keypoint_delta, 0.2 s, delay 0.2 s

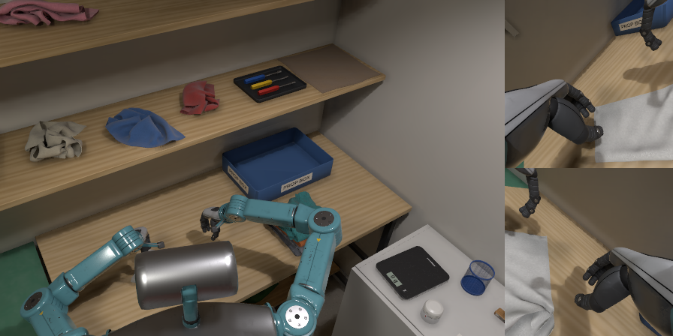R -100 1199 1050, -12 99 -6, -59 -2 80, 29, tips 15 25 124, 21 69 125, 4 69 125. L -300 1198 961, 12 99 5, 23 2 -97, 29, tips 16 -24 124, 21 -69 125, 4 -69 125. Base. Camera 1311, 3 65 76, 100 -4 0

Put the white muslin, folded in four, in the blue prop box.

R477506505501499503492498482t500500500i500500500m500500500 L524505471510499521493497506t500500500i500500500m500500500 B500500500
